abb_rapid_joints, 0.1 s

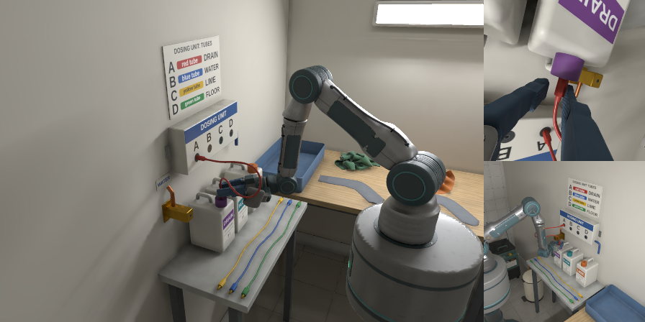R joints 15 53 121 -42 -76 3, 662 -5 1050, 89 43 -17, -44 90 0, 28. Torso joints 327. Base. Camera 82 971 1712, 40 -81 -43, -90 -44 -1
MoveAbsJ [15.2,53.4,121.2,-41.8,-76.1,3.3], vmax, fine, tool0;
g_MoveTo 28.0;
Set_torso [327.4];
Set_base [0.0,0.0,0.0];

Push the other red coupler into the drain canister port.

MoveAbsJ [16.7,51.4,124.6,-43.1,-77.0,2.4], vmax, fine, tool0;
Set_base [0.1,0.0,0.0];
